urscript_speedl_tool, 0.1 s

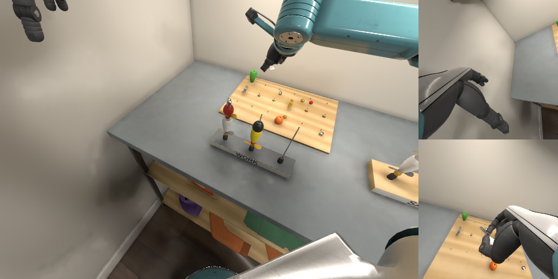R 178 278 507, -22 93 30, 72 -5 69, 1, tips 18 34 106, 18 56 108, 7 44 63. L -224 80 289, -14 99 -2, 27 2 -96, 96, tips 15 12 123, 21 -106 124, 4 -106 125. Base. Head -19 50. Camera 1323, 0 77 63, 100 0 0

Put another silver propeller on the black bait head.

speedl(in_tool([0.000, 0.000, 0.000, 0.00, 0.00, 0.00]), a=5) # right
rq_move(255) # right
set_thumb([0.000, 0.000, 0.000]) # right
set_index([0.000, 0.000, 0.000]) # right
set_middle([0.000, 0.000, 0.000]) # right
speedl(in_tool([0.000, 0.000, 0.000, 0.00, 0.00, 0.00]), a=5) # left
rq_move(0) # left
set_thumb([0.000, 0.000, 0.000]) # left
set_index([0.000, 0.000, 0.000]) # left
set_middle([0.000, 0.000, 0.000]) # left
set_base([-0.208, 0.083, 0.00])
set_head([0.00, 0.00])
